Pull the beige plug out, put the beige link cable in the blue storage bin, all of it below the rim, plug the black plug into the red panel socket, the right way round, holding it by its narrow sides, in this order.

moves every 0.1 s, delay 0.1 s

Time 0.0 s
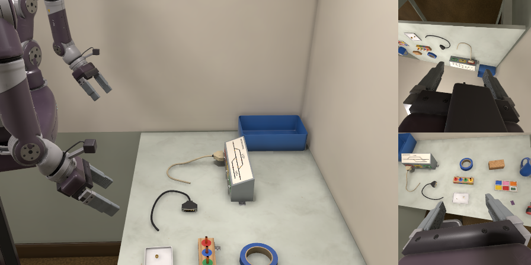C530 R454658442563574523533501406094e404551448 L410671612561575475523513596094e371559613

hold
R500501500 L500501500
R500505500e500506500 L500505500e500506500
R500511500e500512501 L499511500e500512499
R500516500e499517501 L499516500e499517499
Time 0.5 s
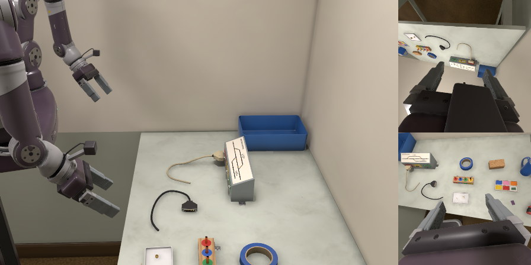C530 R454661442563574523533501406094e404553447 L410674612561575475523513596094e371562613

R500521500e500521499 L500521500e500521501
R500525500e502524497 L500525500e501525503
R500526500e502525497 L500526500e501526503
R499524500e501524499 L500524500e500524501
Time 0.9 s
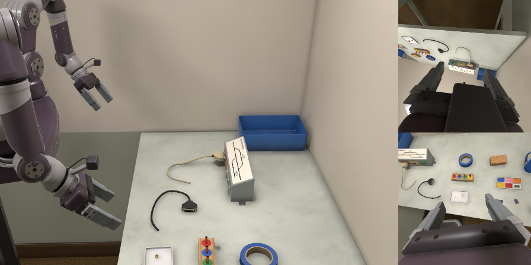C530 R454670442563574523533501406094e405561447 L410683612561575475523513596094e371570614

R499522500e499522500 L500522500e500522500
R499520500e499521501 L500520500e500520499
R500520500e500521501 L499520500e500521499
R500520500e500521501 L499520500e500521499
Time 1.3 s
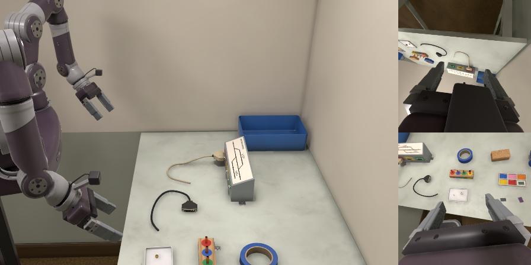C530 R454680442564574523533501406094e405571446 L410693612561575475523513596094e371580614

R500521500e500521500 L500521500e500521500
R500521500e500521500 L500521500e500521500
R500521500e500522500 L500521500e500522500
R499520500e499521501 L500520500e500521499
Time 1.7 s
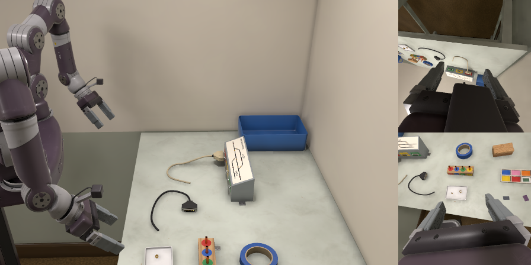C530 R454689442563574523533501406094e405581446 L410703612561575475523513596094e371589614

R499520500e499521501 L500520500e500521499
R500521500e500521500 L499521500e500521500
R500521500e501522499 L499521500e500521501
R500520500e500521500 L500520500e500521500
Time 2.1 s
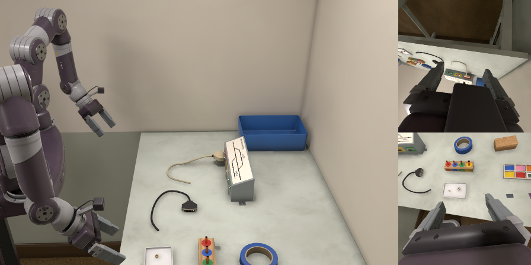C530 R454699442564574523533501406094e405590447 L410712612561575475523513596094e371599614

R500517500e499519502 L500517500e500518498
R500512500e497514504 L500512500e499513495
R499506500e497508504 L500506500
Re498503501
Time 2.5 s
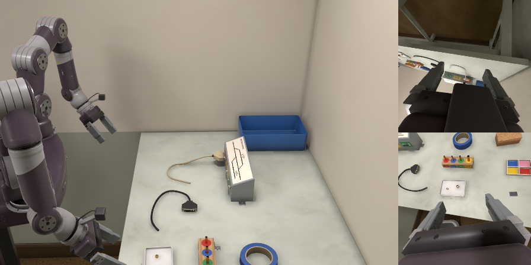C530 R454705442563574523533501406094e404598447 L410719612561575476523513597094e371606613

hold
hold
hold
hold
L502500499502502500480
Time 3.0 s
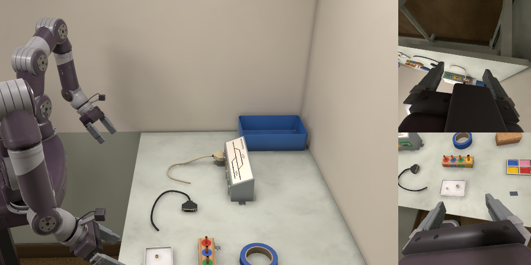C530 R454705442564574523533501406094e404598448 L410719612561575475523513596094e371607613

L506500499503504499500
L511501499506506498500
L515501498508508497500
L519500497510511497500
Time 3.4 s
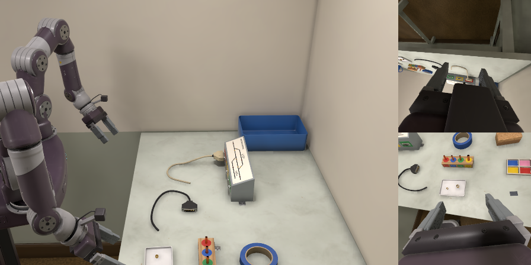C530 R454706442564574523533501406094e404598448 L414719612560576476530506595074e373607612

L522500497512513497500
L522500497513513496500
L522500498513513496500
R500500500 L523500497513513496500
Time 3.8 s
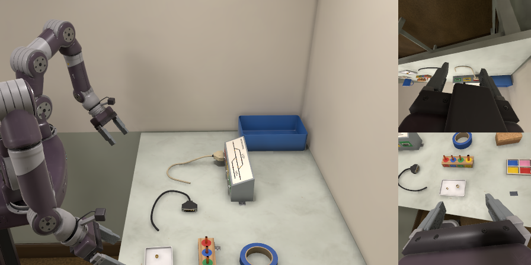C530 R454706442563574523533501406094e404598448 L423720611559577479548488587074e379608608

L523500497512513496500
L523500498513514496500
L522500498513514496500
L522500498513513496500
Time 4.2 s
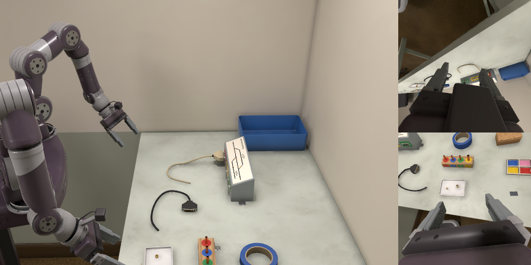C530 R454706442563574523533501406094e404599448 L434720610559578481563469571074e384609603

L523500497512513495500
L523500497512513496500
L522500498513513496500
L522500498513513496500
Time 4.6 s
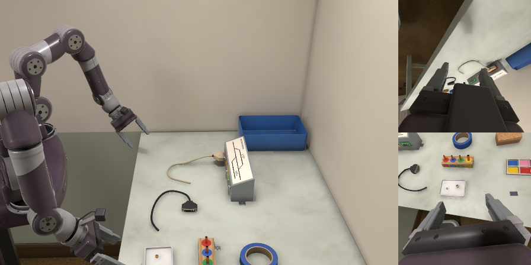C530 R454706442563574523533501406094e404599448 L444720609560579484574454550074e389611599

L523500498513514496500
L523500497513514496500
L522500497512513496500
L522499498512513496500
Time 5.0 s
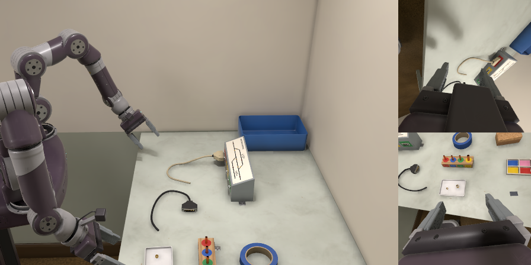C530 R454706442563574523533501406094e404599448 L454721608561578487579443523074e393614596

L523500498513513496500
L523500497513513497500
L522500498513513497500
L522500498513514497500
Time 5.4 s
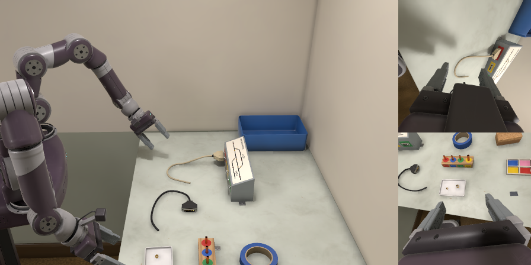C530 R454706442563574523533501406094e404599448 L465721607562578489578438496074e397617593

L522500498513514498500
L522499498513513499500
L522500498513513499500
L522500497513513498500
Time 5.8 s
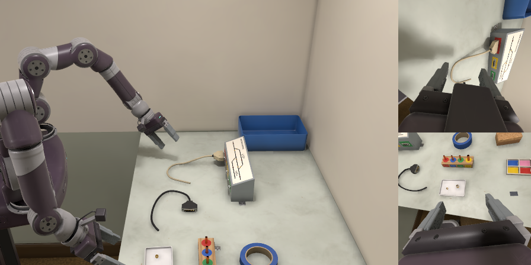C530 R454706442563574523533501406094e404599448 L475722606561579492573440467074e402620591

L522500497512513498500
L522500498513513499500
R499499500 L522499498513514499500
L522499498513514499500
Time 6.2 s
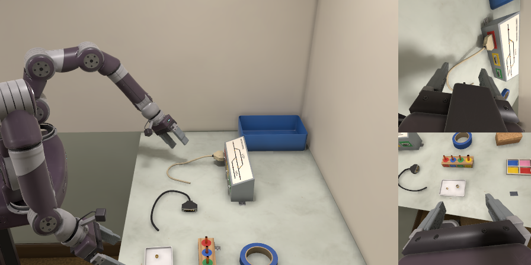C530 R454706442563574523533501406094e404599448 L485722605560579494563448442074e407623590

L522500498513513498500
L522500498513513498500
L522499497512513499500
L523499498513513499500
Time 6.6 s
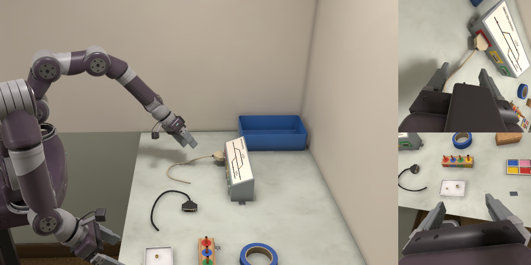C530 R454706442563574523533501406094e404599448 L497723604560580497546463419074e415627588

L522500497513513498500
L522499498513514498500
L522499498513514499500
L522499498513513499500
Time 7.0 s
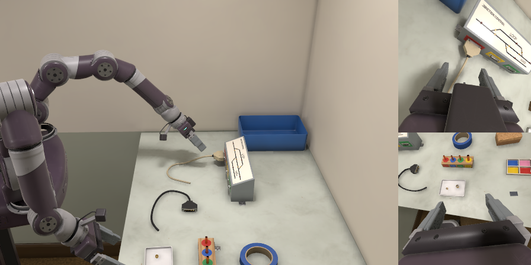C530 R454706442563574523533501406094e404599448 L506723603561579500529477407074e420630588

L522499498512513498500
L520499498511512498500
L516499498509510499500
L511499499507506499500
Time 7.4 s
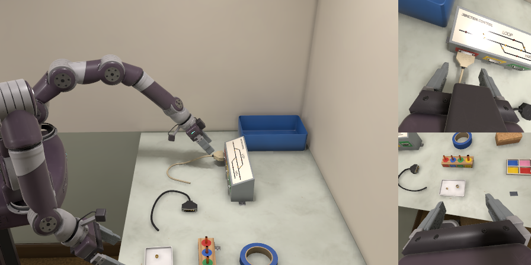C530 R454706442563574523533501406094e404599448 L515723602562578502510494401074e426634587

L507499499505504499500
hold
hold
hold
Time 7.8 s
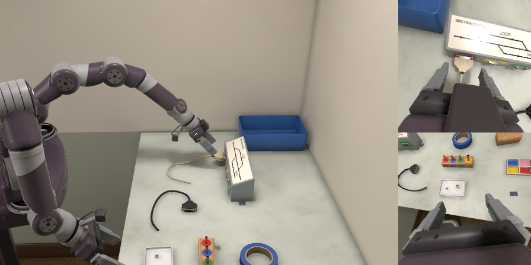C530 R454706442563574523533501406094e404599448 L518723601563578503505500400074e428635586

L499499501
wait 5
L498498501
hold
hold
hold
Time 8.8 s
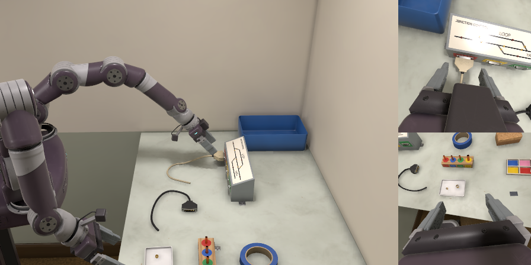C530 R454706442563574523533501406094e404599448 L518723602563578503505500400074e428635586

L500502500
L502505501
L505509501500500499500
L507513501
L509515501
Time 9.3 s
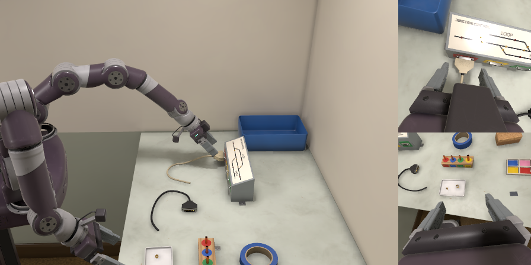C530 R454706442563574523533501406094e404599448 L519725602563577503505500400074e429638586

L510515502
L509513502501499499500
L507510501
L505506500500500499500
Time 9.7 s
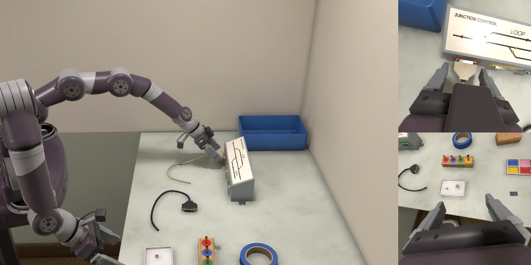C530 R454706442563574523533501406094e404599448 L524733602563577504505500400074e433646587

L502503500
hold
L500499501
hold
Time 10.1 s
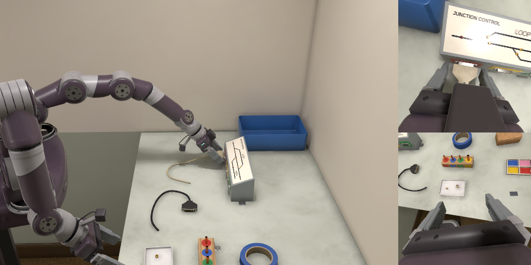C530 R454706442563574523533501406094e404599448 L525735602564577504505500400074e434649587

L499499501500500500460
L498499500500500500460
L498500500500500500460
L498500501500500500490
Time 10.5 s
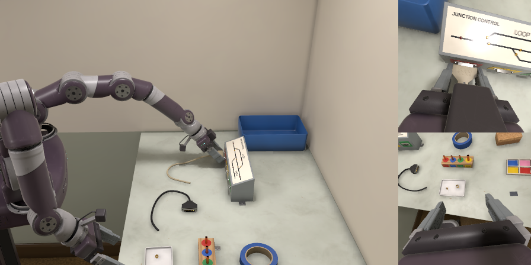C530 R454706441563574523533501406094e404599448 L526734602564577504505500400054e434649587

L498500501500500500490
L498500501500500500490
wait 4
L497500501
L496500501
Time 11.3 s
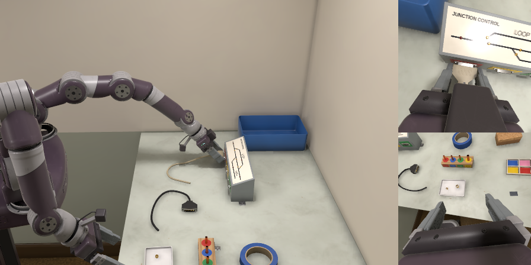C530 R454706441563574523533501406094e404599448 L526734602564577503505500400054e434649587

L493500501
L489500501e497494501
L485500501e495492501
L481499500e495490500
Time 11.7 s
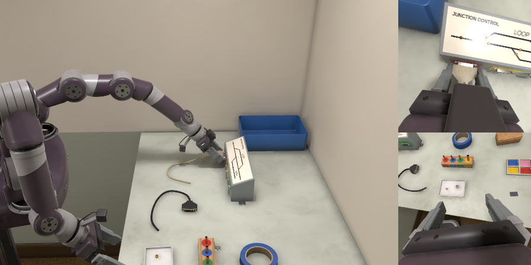C530 R455706441563574523533502406094e404598448 L525735602565576504505501400054e433648586

L476498501
L479495503
L481493507500500501500
L480489512501501502500
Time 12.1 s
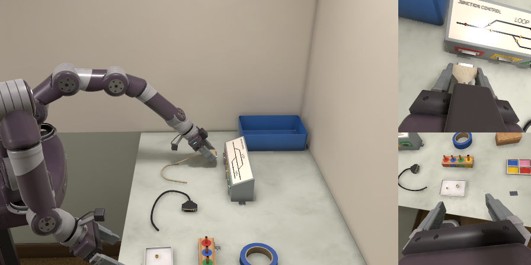C530 R453706442564574523533501406094e404599448 L516733603564577504505501400054e429645587

L478481520502501504500
L476475527502501505500
L476472532503501505500
L476472534503501505500
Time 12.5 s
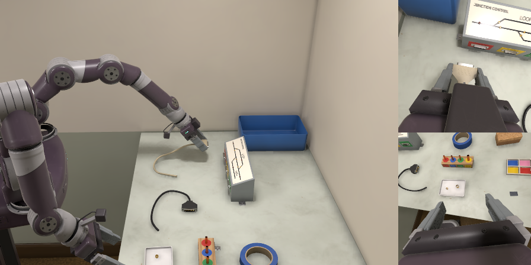C530 R454706442563574523533501406094e404599448 L507725612560580505504503400054e424635591

L476471535503501506500
L476470535503501506500
L475470535503501506500
L476470535503501506500
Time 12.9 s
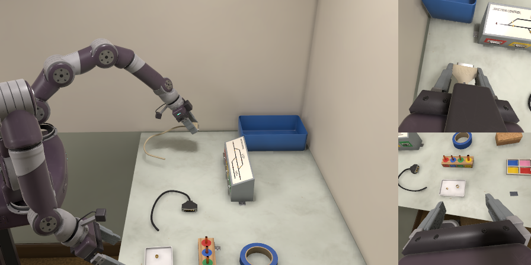C530 R454706442563574523533501406094e404599448 L498713627554584507501508400054e418622597

L479472532503500505500
L482477526503500504500
L487483519502500503500
L492488513501500502500
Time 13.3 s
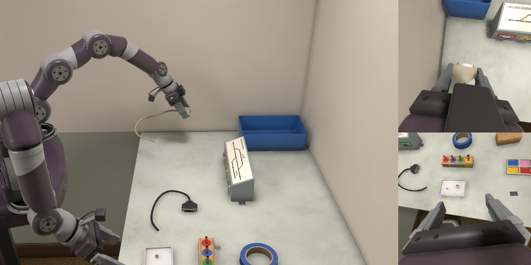C530 R454706442563574523533501406094e404599448 L489702639548587510500511401054e412615601

L496493506
L498497502
hold
hold
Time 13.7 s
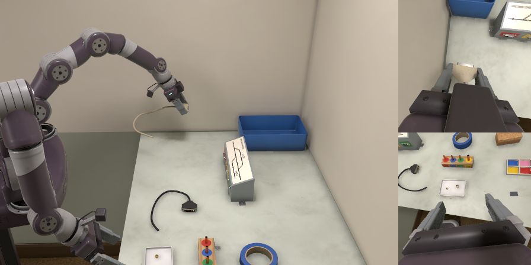C530 R454706442563574523533501406094e404599448 L488700642547588510500512401054e410614602

hold
hold
L499499499
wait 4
B502501499
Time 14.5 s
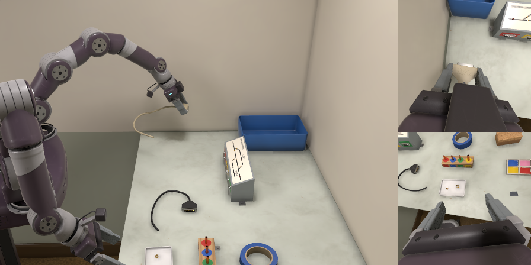C530 R454706442563574523533501406094e404599448 L488700641547588510500512401054e410614602

B509504495
B519508489
L502501502500500501500 B529512483
B538516478
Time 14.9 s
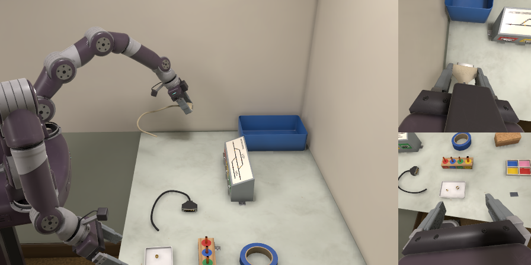C530 R456706443564573522531501405094e406599450 L495700642548587510497512401054e415614604

B545519474
B552521470
B556522467
B560524465
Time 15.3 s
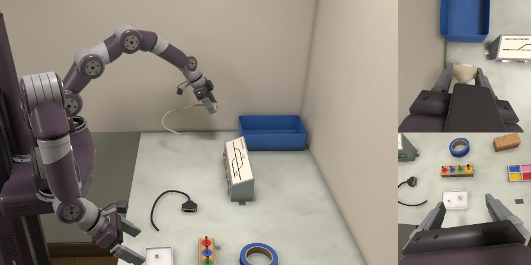C530 R468706449566574516523501403094e417599459 L523700644548588506489512401054e438614612

B562525465
B562524465
B559523466
B555522467
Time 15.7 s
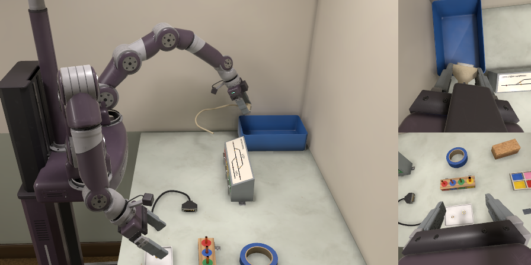C530 R483706455567574509512501401094e433599470 L559701643548588500479512403054e471614620

B551521470
B544518475
B536515480
B527511484
